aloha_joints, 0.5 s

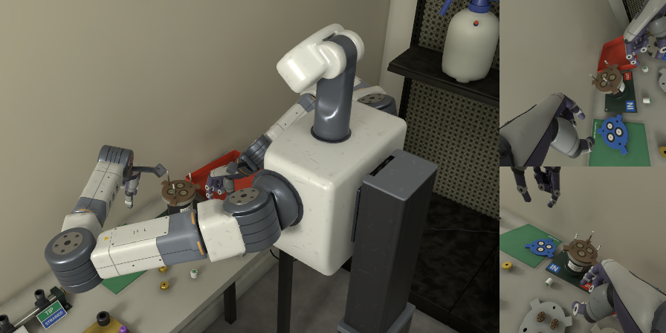R joints 73 44 -107 127 21 -64 106, 443 -70 110, 0 26 -97, 100 4 1, 20, tips 15 23 125, 15 74 126, 7 43 74, -10 40 67, -21 39 60. L joints 72 48 -80 105 69 -54 4, 565 132 194, 9 8 -99, -60 80 1, 23, tips 15 -20 124, 15 -72 125, 6 -43 74, -10 -40 66, -21 -39 60. Torso joints 765. Base. Camera -473 859 1227, 52 -60 -61, -76 -65 -1
[1.262, 0.838, -1.397, 1.836, 1.196, -0.935, 0.068, 0.23, 0.015, -0.020, 0.124, 0.015, -0.072, 0.125, 0.006, -0.043, 0.074, -0.010, -0.040, 0.066, -0.021, -0.039, 0.060, 1.272, 0.765, -1.871, 2.215, 0.358, -1.121, 1.854, 0.21, 0.015, 0.023, 0.125, 0.015, 0.074, 0.126, 0.007, 0.043, 0.074, -0.010, 0.040, 0.067, -0.021, 0.039, 0.060, 0.765, 0.000, 0.000, 0.000]

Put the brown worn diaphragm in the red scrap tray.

[1.319, 0.588, -1.423, 1.616, 1.365, -0.913, -0.334, 0.14, 0.015, -0.025, 0.124, 0.015, -0.068, 0.125, 0.006, -0.044, 0.074, -0.010, -0.041, 0.066, -0.021, -0.040, 0.060, 1.235, 0.836, -1.734, 2.209, 0.353, -1.191, 2.116, 0.08, 0.016, 0.033, 0.122, 0.016, 0.060, 0.124, 0.007, 0.043, 0.073, -0.010, 0.040, 0.064, -0.021, 0.039, 0.059, 0.765, 0.000, 0.000, 0.000]
